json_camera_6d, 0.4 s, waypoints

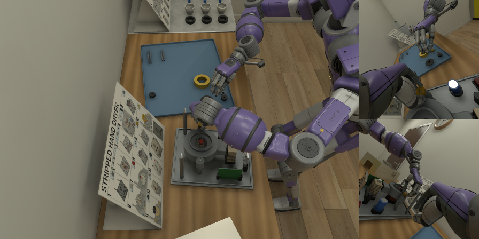R 148 -108 1239, -39 83 39, -59 10 -80, 12, tips 15 33 124, 23 60 126, 6 60 126, -10 41 66. L 81 16 1165, 1 62 78, 21 76 -61, 17, tips 15 -31 124, 23 -65 125, 5 -62 124, -10 -43 56. Base. Camera 1027, -1 -63 -78
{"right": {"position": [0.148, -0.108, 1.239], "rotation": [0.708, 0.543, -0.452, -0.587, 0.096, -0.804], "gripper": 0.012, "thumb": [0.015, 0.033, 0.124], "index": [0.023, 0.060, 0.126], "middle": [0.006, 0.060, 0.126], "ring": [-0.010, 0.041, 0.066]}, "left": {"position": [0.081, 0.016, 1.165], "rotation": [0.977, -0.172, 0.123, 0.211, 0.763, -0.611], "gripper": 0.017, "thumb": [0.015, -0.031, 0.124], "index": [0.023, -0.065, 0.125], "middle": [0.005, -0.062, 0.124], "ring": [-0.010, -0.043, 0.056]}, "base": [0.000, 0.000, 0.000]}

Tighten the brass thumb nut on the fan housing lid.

{"right": {"position": [0.149, -0.109, 1.239], "rotation": [0.706, 0.545, -0.452, -0.589, 0.097, -0.803], "gripper": 0.012, "thumb": [0.015, 0.033, 0.124], "index": [0.023, 0.060, 0.126], "middle": [0.006, 0.060, 0.126], "ring": [-0.010, 0.041, 0.066]}, "left": {"position": [0.082, 0.014, 1.165], "rotation": [0.997, 0.048, -0.056, -0.073, 0.777, -0.626], "gripper": 0.002, "thumb": [0.017, -0.063, 0.110], "index": [0.021, -0.046, 0.118], "middle": [0.005, -0.050, 0.119], "ring": [-0.010, -0.043, 0.056]}, "base": [0.000, 0.000, 0.000]}
